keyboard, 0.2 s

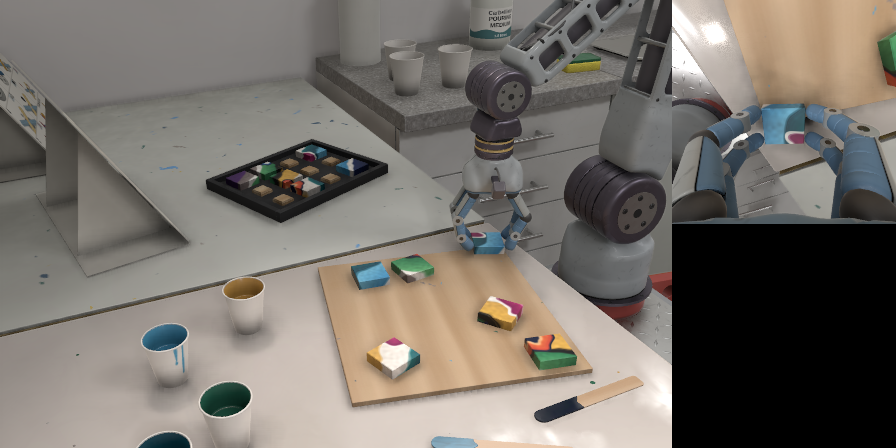R 228 560 994, 0 100 0, -100 0 6, 49, tips 18 -33 147, 18 33 146, -18 33 146, -18 -33 146. Camera 1484, -2 47 88, 100 5 0

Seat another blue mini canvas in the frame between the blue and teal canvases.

> x3 thumb 0 -1 0 index 0 1 1 middle 0 -5 0 ring 0 5 0
